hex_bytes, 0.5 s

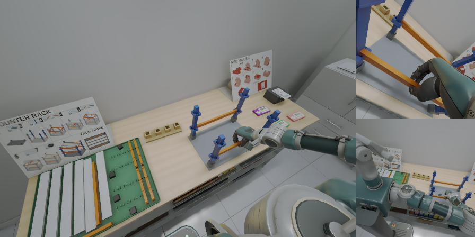R 311 630 389, 3 100 2, -43 0 90, 7, tips 15 35 124, 24 57 126, 6 57 125, -10 43 55, -22 42 51. Base. Head -26 48. Camera 1602, 0 75 67, 100 0 0

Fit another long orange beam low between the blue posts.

800800800800800800C1E7FC73C81F80A8B08108038AB8178047EE8328087E6818800800800800800
